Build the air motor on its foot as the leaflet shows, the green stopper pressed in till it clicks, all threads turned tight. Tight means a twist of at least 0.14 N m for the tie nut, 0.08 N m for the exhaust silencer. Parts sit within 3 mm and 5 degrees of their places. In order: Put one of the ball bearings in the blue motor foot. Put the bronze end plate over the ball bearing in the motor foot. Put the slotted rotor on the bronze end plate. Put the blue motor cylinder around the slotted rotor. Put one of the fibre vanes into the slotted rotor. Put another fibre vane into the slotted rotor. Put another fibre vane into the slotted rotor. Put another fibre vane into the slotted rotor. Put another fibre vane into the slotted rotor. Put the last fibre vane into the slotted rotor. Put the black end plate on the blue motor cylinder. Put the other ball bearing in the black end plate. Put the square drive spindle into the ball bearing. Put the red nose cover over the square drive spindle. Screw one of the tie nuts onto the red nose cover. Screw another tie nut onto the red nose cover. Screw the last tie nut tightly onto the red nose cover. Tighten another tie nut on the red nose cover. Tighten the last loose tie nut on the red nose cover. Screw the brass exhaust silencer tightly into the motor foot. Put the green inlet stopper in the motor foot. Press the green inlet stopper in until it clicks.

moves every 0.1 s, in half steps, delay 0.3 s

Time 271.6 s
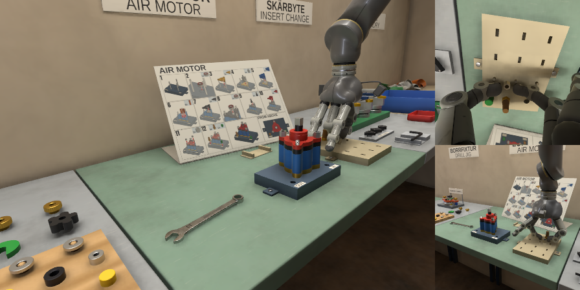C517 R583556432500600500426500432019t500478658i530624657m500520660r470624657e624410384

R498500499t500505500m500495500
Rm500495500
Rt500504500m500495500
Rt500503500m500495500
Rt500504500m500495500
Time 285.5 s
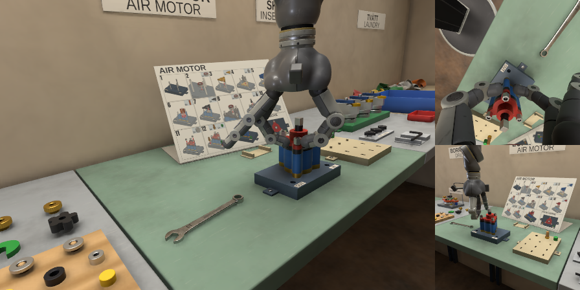C517 R536539369500600500406500533018t500479658i530625657m500520660r470624657e570377363

R503500527
R508500526
R503500520
R493500514m500496499
R480500510m500496499
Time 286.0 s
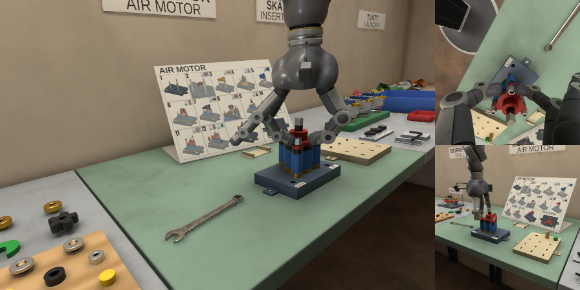C517 R538538373500600500406500533022t500477658i530625657m500523661r470624657e574377365

R473500505m500499499
R478500490
R483500477m500501500
R474500476
R467500486t500503499
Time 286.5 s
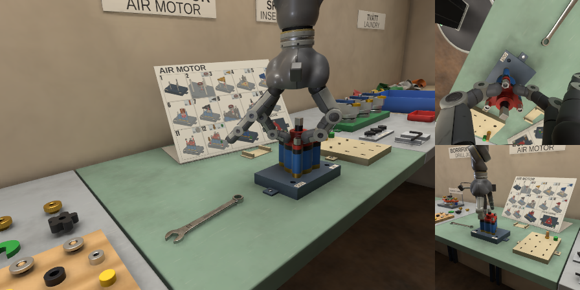C517 R535539377500600500406500533019t500477658i530625657m500520660r470624657e575379367

R471500492t500504498
R486500491t500505498
R530500481t500505498
R566500474t500502499e517480489
R556498490t500499500e522486497
